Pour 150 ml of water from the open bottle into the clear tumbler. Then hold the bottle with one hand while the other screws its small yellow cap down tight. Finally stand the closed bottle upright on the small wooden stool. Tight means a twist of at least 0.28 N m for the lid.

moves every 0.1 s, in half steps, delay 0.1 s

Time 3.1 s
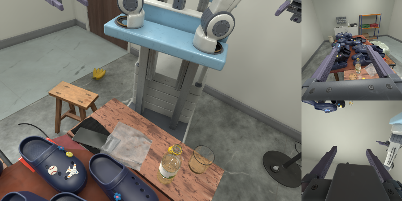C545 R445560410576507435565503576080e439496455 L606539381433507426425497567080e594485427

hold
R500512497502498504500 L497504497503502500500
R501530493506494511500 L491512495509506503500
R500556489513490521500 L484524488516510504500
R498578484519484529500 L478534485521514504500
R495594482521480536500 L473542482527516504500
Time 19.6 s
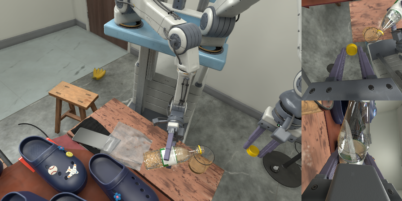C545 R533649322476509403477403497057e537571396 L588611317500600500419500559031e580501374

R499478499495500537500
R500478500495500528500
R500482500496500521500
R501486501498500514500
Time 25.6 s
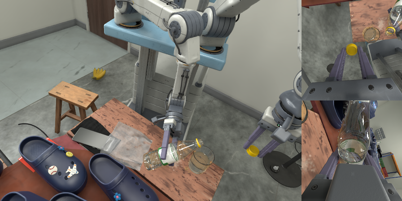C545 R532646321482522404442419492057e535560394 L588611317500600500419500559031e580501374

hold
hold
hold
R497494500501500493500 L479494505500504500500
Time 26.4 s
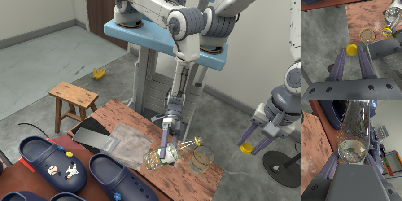C545 R532644321486526404433426490057e533555393 L579608319501600500422501562031e575499377

R472474504510488457500 L370462526501516501500
R465472505513484457500 L366460527501518501500
R463472507514484456500 L365460529500518500500
R461474509514482456500 L365460529499518501500
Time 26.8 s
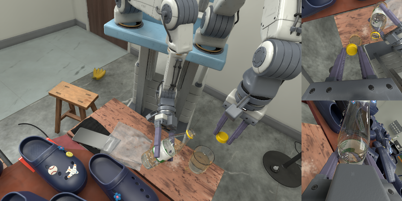C545 R527640322499533406419445481057e524545389 L558602323501600500428500569031e566495382

R456478511514482456500 L363460527499516501500
R452484512514482456500 L363460527500516503500
R451486514513482454500 L363460527501516501500
R449490515512482456500 L366464527501516501500
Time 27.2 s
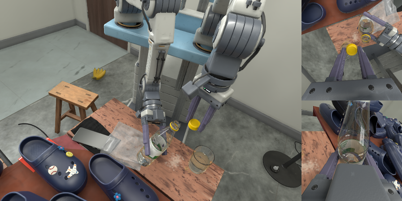C545 R520637324517539409410468469057e508539385 L537596327500600500434500575031e558494386

R448492517513484457500 L370470526501516501500
R451494517512484462500 L380486524501514501500
R456494514510486466500 L392502524
R466494512508488472500 L410516519500506500500
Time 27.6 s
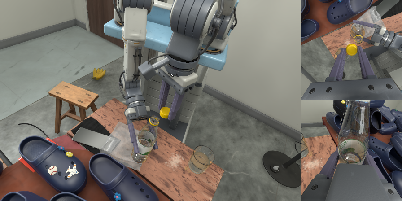C545 R512636326533539414409490460057e491538382 L518592331500600500440500580031e550495388

R473496511507492479500 L427526516
R483496506504494487500 L444526510
L459524508
L473514505
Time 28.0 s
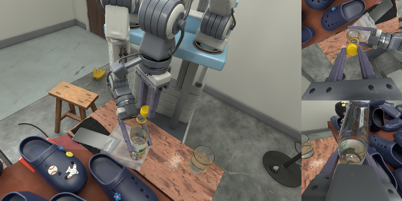C545 R509635327540538417410500457057e483538382 L508596333500600500442500581031e544498386

hold
L496502502
hold
hold
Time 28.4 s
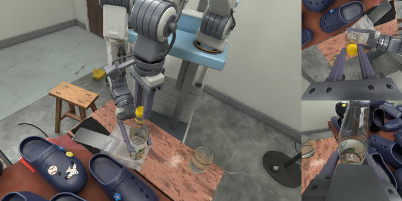C545 R509635327540538417410500456057e483538382 L506597333500600500441500581031e543498386

hold
hold
L501506501
L503514503
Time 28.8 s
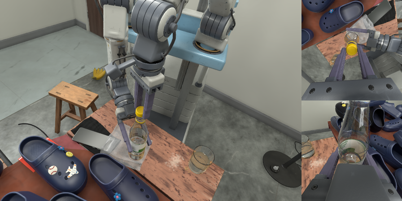C545 R509635327540538417410500456057e483538382 L506597333500600500442500581031e543498386

L503518503
L501518501
L500516500
L500514500
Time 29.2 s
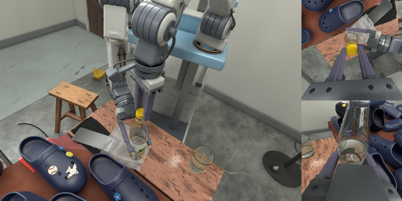C545 R509635327540538417410500456057e483538382 L506600334500600500441500581031e543499385

L500514500
L501514501
hold
L500506500
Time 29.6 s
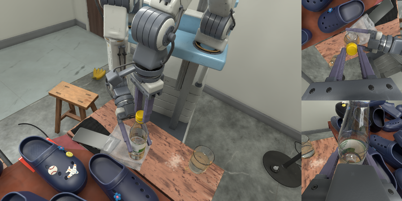C545 R509635327540538417410500456057e483538382 L506602334500600500441500581031e542500385

hold
hold
L500500500500504500500
L500502500500522500500
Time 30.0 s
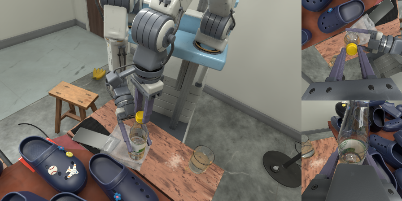C545 R509635327540538417410500456057e483538382 L506602334500600500442500581031e542500384

L500502500500548500500
L500502500500584500500
L500502500500616500500
L500502500500638500500
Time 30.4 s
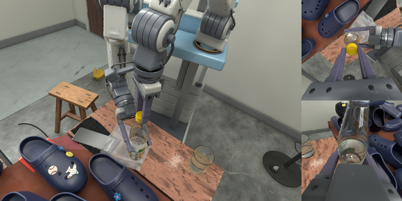C545 R509635327540538417410500456057e483538382 L506603333500600500474500597031e542500384

L501502501500648500500
L501502501500652500500
L501502501500652500500
L500502503501652499500
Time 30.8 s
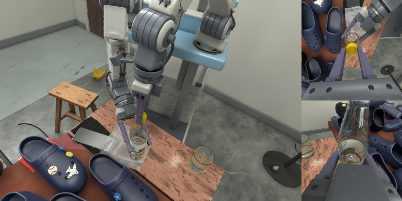C545 R509635327540538417410500456057e483538382 L506603333500600499551501586031e542500385

L500502503501652499500
L500502503501652499500
L501504501501652499500
L501504501501652499500
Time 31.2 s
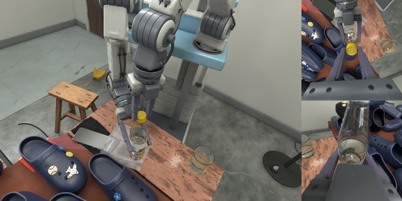C545 R509635327540538417410500456057e483538382 L506603333500600499598501522031e542500385

L501504501501654499500
L501502501501654499500
L501502501501652499500
L501502501501652499500
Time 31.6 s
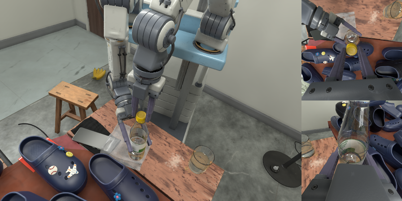C545 R509635327540538417410500456057e483538382 L506603333499600499582500443031e542500385

L501504501501652499500
L501504501500652497500
L501504501500652497500
L501502501500652497500
